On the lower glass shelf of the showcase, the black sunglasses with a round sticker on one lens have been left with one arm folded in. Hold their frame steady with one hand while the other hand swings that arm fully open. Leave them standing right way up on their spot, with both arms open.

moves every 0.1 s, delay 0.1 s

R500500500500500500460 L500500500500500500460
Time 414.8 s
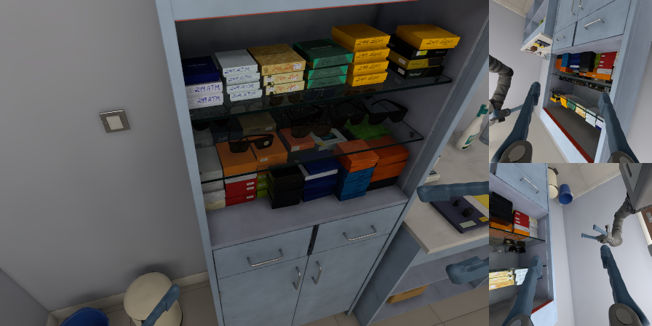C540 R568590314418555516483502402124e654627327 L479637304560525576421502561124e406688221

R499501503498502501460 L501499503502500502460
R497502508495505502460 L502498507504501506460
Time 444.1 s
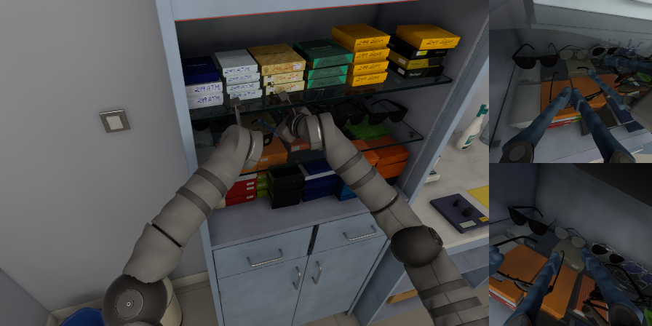C540 R516622449457533584566449555044e594641341 L498624425502550587600500497000e454618301

R502490490 L499496499
R508491484501499499500 L499494493
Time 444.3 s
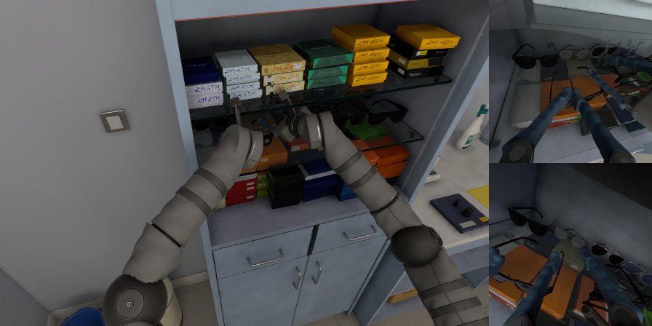C540 R516621449457533584566449554044e593641341 L498624425502550587600500497000e454618301

R514493479502499497500 L500493484
R521495470503498495500 L499493472
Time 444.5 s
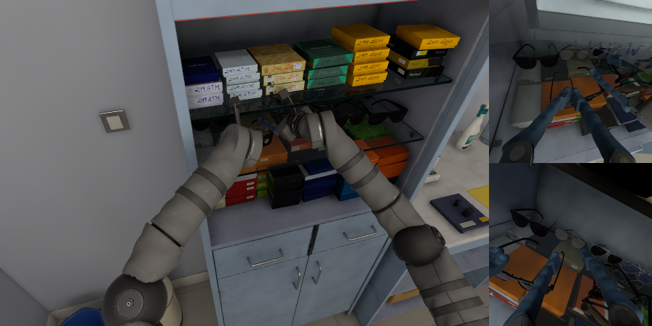C540 R517619447457533584566448554044e596640341 L498623424502550587600500497000e454617301

R526494461503497493500 L498494463500500500540
R531494454504496491500 L497493458500500500540
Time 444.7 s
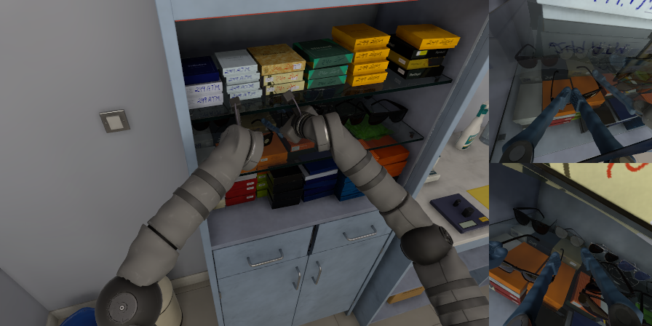C540 R520618443457532584565446554044e602642342 L498622421502550587600500497000e452616299

R533494451504496490500 L498492455500500500540
R533494451504496490500 L497492455499500500540
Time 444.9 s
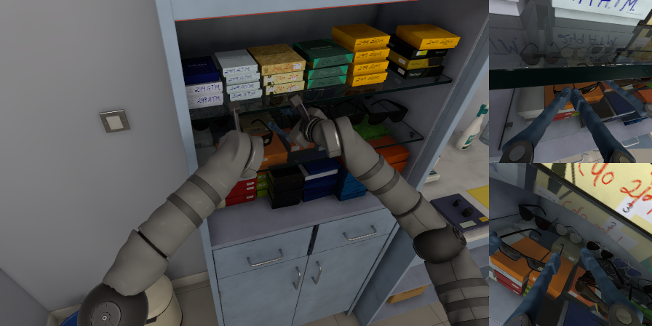C540 R525617436457532584561442553044e611643343 L497621414502549587600500497000e447614295

R533494451503496490500 L497493454499500500540
R533493451503496490500 L497492454499501500531
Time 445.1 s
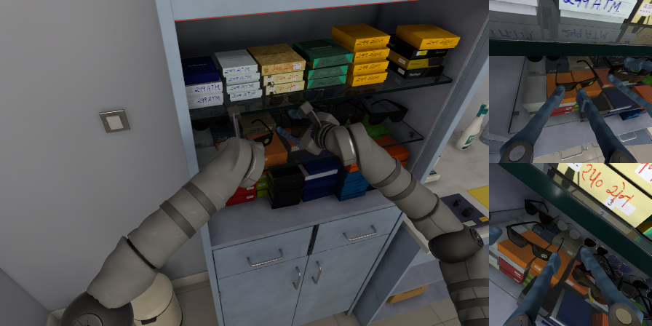C540 R530616428457532585557437553044e620643343 L497619407502549587600500497039e443613290

R533493452503496490500 L498493455
R528494459503496492500 L498494461
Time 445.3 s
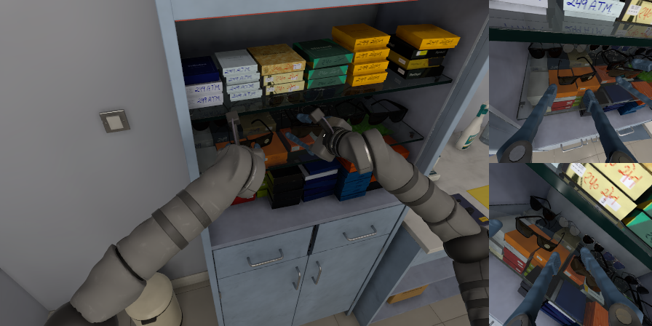C540 R536615420457532584553433552044e628643341 L497618399502549587600500497069e439611286

R522496467502497493500 L499495469
R514498480 L499498481
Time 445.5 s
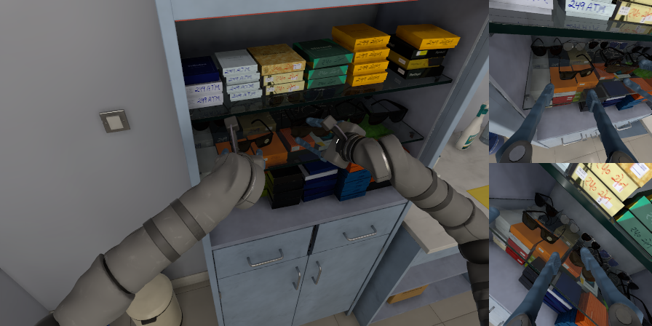C540 R541614413457532584548429552044e635642340 L497617392503549587600500497070e436610282

hold
hold
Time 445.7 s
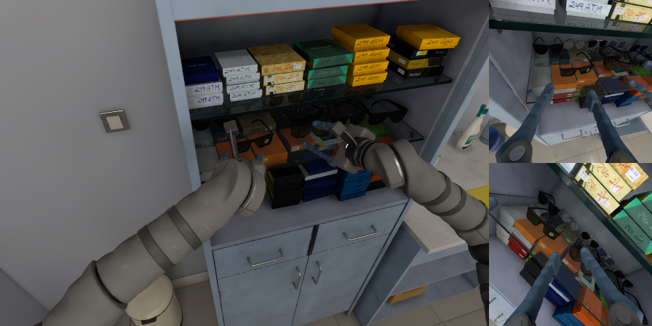C540 R544613409457532584546427551044e638641338 L497616389503549587600500496070e435610279

L500500500
hold
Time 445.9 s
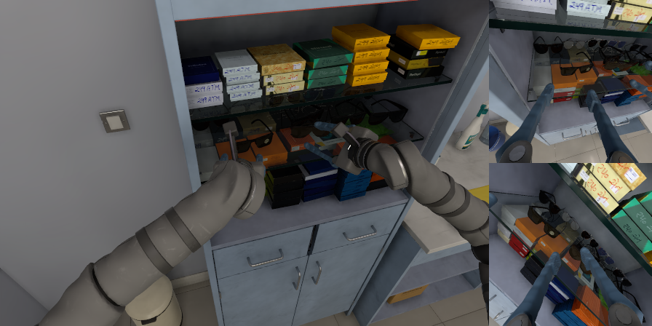C540 R545613408457533584545427552044e639641338 L497616387503550587600500496070e434609279

hold
hold
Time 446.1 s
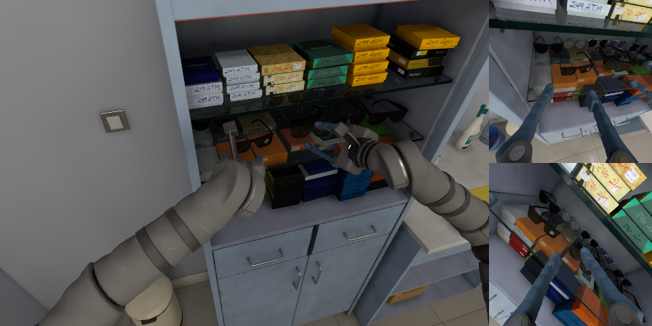C540 R545613408457533584545427552044e639641338 L497616387503550587600500496070e434609279

hold
hold
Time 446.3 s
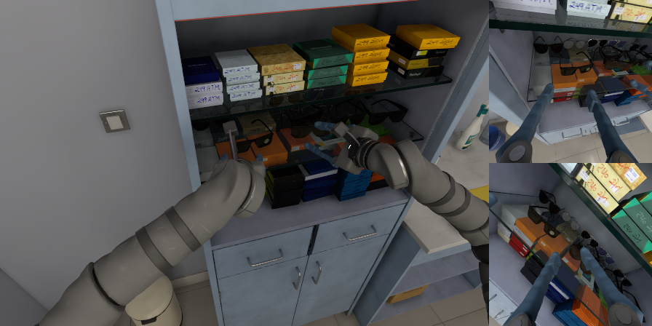C540 R545613408457533584545427552044e639641338 L497616387503550587600500496070e434609279

hold
hold
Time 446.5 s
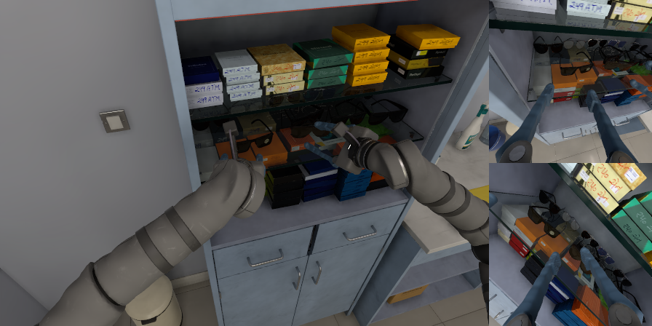C540 R545613408457533584545427552044e639641338 L497616387503550587600500496070e434609279

hold
hold
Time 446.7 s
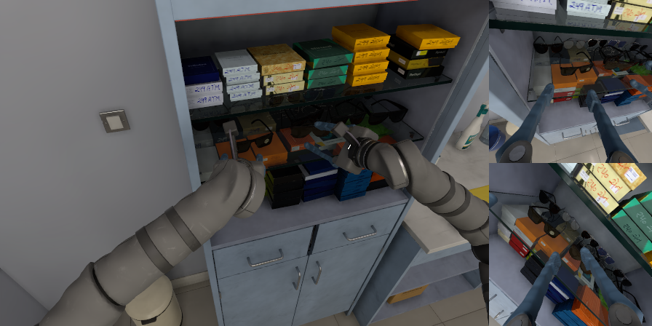C540 R545613408457533584545427552044e639641338 L497616387503550587600500496070e434609279

hold
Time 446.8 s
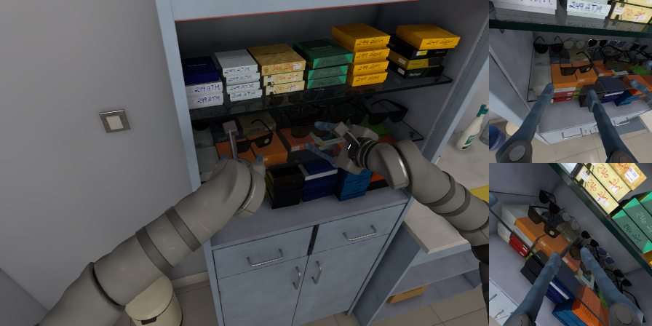C540 R545613408457533584545427552044e639641338 L497616387503550587600500496070e434609279

hold
hold
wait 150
done
